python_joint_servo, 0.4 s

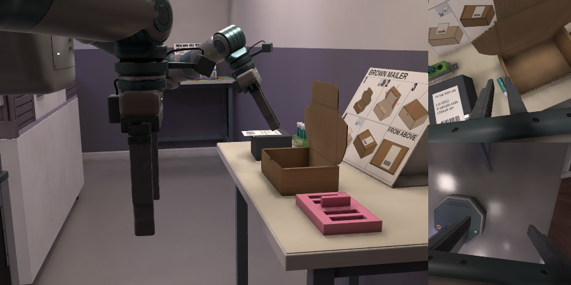R joints -1 86 -13 144 -104 85 -125, 322 -411 128, 0 0 -100, 0 -100 0, 128. L joints 48 45 -52 120 -135 90 46, 625 236 128, 47 -7 -88, -21 -98 -3, 25. Torso joints 828. Base. Camera 375 -1050 350, 6 98 -20, 100 -7 -2
right.servo_j([-0.026, 1.504, -0.220, 2.512, -1.809, 1.480, -2.184])
right.gripper.move(0.128)
left.servo_j([0.846, 0.792, -0.911, 2.102, -2.348, 1.574, 0.795])
left.gripper.move(0.025)
torso.move(0.828)
base.move(0.000, 0.000, 0.000)

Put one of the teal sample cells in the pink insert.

right.servo_j([-0.025, 1.503, -0.220, 2.511, -1.809, 1.482, -2.184])
left.servo_j([0.652, 0.803, -0.864, 2.093, -2.531, 1.426, 1.029])
